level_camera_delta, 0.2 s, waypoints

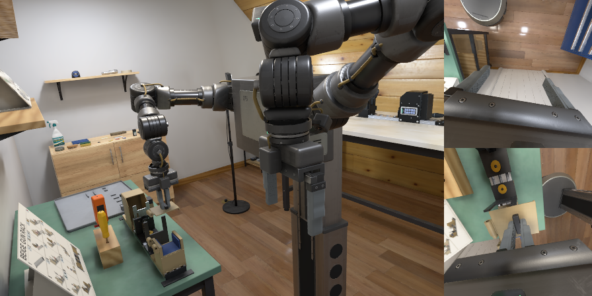R -249 472 1007, 0 100 1, 84 -1 54, 11. L 92 246 462, 0 100 0, 39 0 -92, 110. Base. Camera 1527, -2 27 96, 100 9 0

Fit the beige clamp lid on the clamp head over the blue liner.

R515523419500500500489 L500500500500500500500 B500500500
